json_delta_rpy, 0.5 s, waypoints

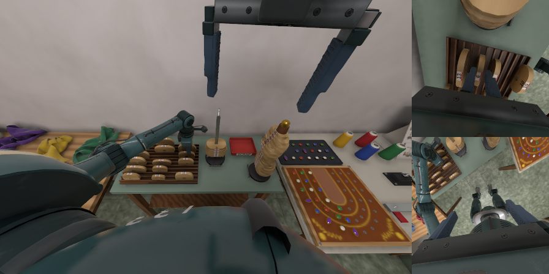R 288 15 1340, 0 0 -100, 0 -100 0, 110. L 515 257 855, 0 1 -100, -95 -32 -1, 21. Base. Head 18 46. Camera 105 25 1432, 66 22 -72, 32 -95 0

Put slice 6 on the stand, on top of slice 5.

{"right": {"position": {"x": 0.4, "y": 0.2, "z": 0.2}}, "left": {"position": {"x": 0.6, "y": -0.6, "z": -24.7}, "rotation": {"roll": 0.0, "pitch": -0.1, "yaw": -0.1}}}
